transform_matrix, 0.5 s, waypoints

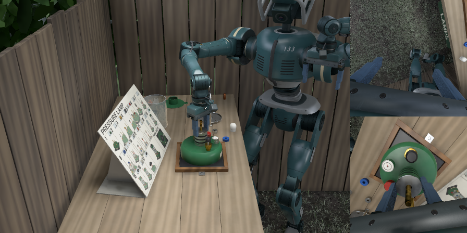R 563 -91 130, 0 0 -100, 99 -12 0, 50. L 314 273 331, 0 0 -100, 0 -100 0, 110. Base. Camera 1666 695 881, -69 -57 -45, -62 78 -4
right matrix: 0.125 0.992 -0.001 0.563 0.992 -0.125 0.000 -0.091 0.000 -0.001 -1.000 0.130; gripper: 0.050
left matrix: 1.000 0.000 -0.001 0.314 0.000 -1.000 0.000 0.273 -0.001 0.000 -1.000 0.331; gripper: 0.110
base: 0.000 0.000 0.000

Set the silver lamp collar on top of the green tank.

right matrix: 0.123 0.992 0.002 0.564 0.992 -0.123 -0.009 -0.091 -0.009 0.003 -1.000 0.130; gripper: 0.061
left matrix: 1.000 0.000 0.000 0.314 0.000 -1.000 0.000 0.273 0.000 0.000 -1.000 0.332
